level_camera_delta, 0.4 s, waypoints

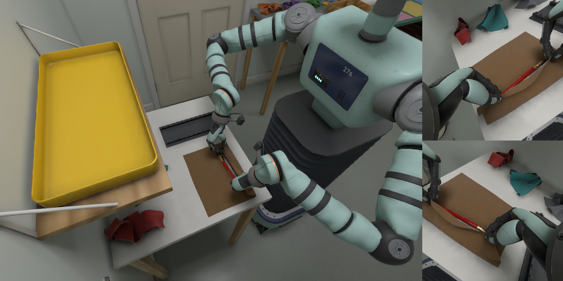R 60 661 451, 43 89 -14, -85 35 -40, 0, tips 13 36 104, 18 46 105, 4 47 104. L 121 661 316, 18 89 41, 87 -35 36, 0, tips 13 -31 105, 19 -41 105, 4 -38 105. Base. Camera 709, 2 80 59, 100 -3 0

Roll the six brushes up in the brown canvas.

R496510498505506489500t501504499i500495498m500500500 L495509498505495489500t501489497i498507497m500502499
